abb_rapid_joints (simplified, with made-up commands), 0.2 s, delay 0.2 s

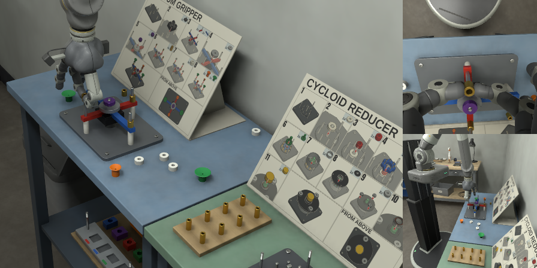R joints -15 32 5 140 0 9 -90, 368 129 111, -2 5 -100, -27 96 5, 10, tips 0 -19 157, 30 96 176, 0 14 160, -30 99 175. Torso joints 920. Camera 224 -1316 962, 25 80 -55, 96 -27 5
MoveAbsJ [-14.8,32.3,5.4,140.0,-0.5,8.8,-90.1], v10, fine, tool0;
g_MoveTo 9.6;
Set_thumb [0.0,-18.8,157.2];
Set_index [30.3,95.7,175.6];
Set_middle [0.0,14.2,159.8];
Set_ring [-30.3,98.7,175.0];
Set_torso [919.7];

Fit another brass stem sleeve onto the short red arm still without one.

MoveAbsJ [-15.0,33.9,5.3,139.6,-0.3,7.4,-89.6], v40, fine, tool0;
g_MoveTo 0.0;
Set_thumb [0.0,-14.0,154.9];
Set_index [30.3,95.3,175.8];
Set_middle [0.0,5.5,155.7];
Set_ring [-30.3,98.8,175.0];
